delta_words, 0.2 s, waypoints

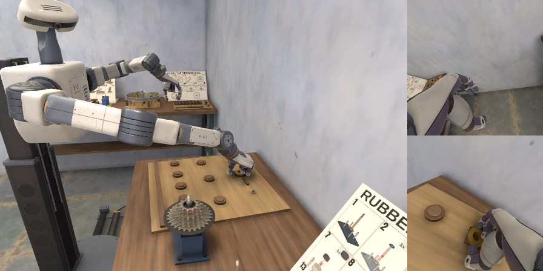R 151 515 878, -5 98 20, 97 0 23, 22, tips 16 21 106, 17 72 107, 6 43 70, -10 40 63, -21 39 56. L -170 290 1314, 1 100 -1, -81 1 -58, 55, tips 15 -12 124, 24 -82 125, 7 -82 125, -10 -40 66, -21 -39 59. Base. Camera 526, 0 36 93, 100 0 0

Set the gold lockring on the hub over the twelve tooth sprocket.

R up 8 close 15t500505499i501494498m500500498r500500497l500500498 L right 0 open 1t500500500i500500500m500500500r500500500l500499500 B500500500
